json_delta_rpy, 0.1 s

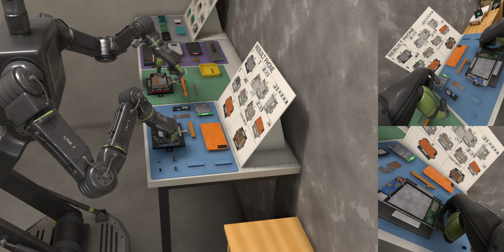R 438 -73 25, 1 0 -100, 100 -5 1, 0, tips 18 40 106, 19 50 107, 7 45 64, -10 42 57, -22 41 52. L 473 171 144, 0 0 -100, -87 49 0, 25, tips 16 -19 106, 17 -75 108, 7 -44 75, -10 -40 66, -21 -39 59. Base. Camera 372 -1207 868, 10 82 -56, 99 -13 -1

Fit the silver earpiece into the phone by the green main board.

{"right": {"position": {"x": -2.1, "y": -6.7, "z": 7.6}, "thumb": {"thumb_x": -0.4, "thumb_y": -2.4, "thumb_z": 0.9}, "index": {"index_x": -0.7, "index_y": 3.6, "index_z": 0.9}, "middle": {"middle_x": 0.0, "middle_y": -0.5, "middle_z": 2.5}, "ring": {"ring_x": 0.0, "ring_y": -0.6, "ring_z": 2.5}, "little": {"little_x": 0.3, "little_y": -1.0, "little_z": 1.4}}}
